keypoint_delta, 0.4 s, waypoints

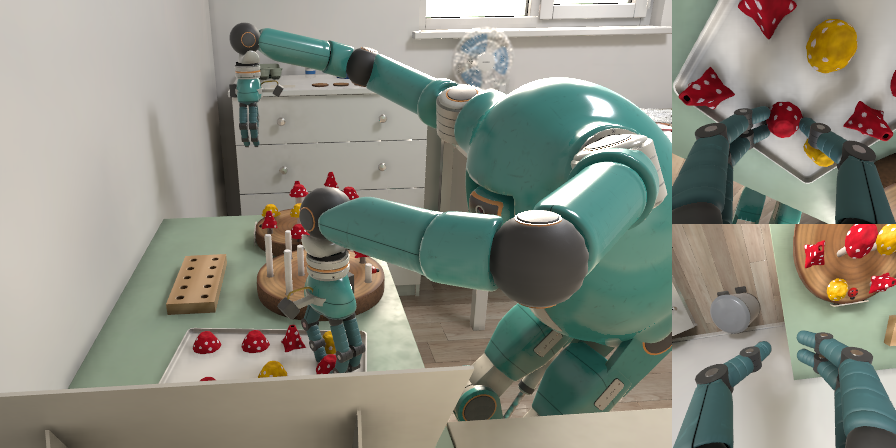R -210 325 1395, 1 100 0, -3 0 -100, 28, tips 0 -23 146, 12 22 146, -12 22 146. L -15 507 721, 1 100 -1, -61 1 79, 31, tips 0 25 145, 12 -23 147, -12 -23 147. Base. Camera 528, -1 37 93, 100 1 0

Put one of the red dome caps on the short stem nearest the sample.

R500500500500500504500500495t500499500i500500500m500500501 L503423583509500489491500512t500496499i500503500m500502500 B500500500
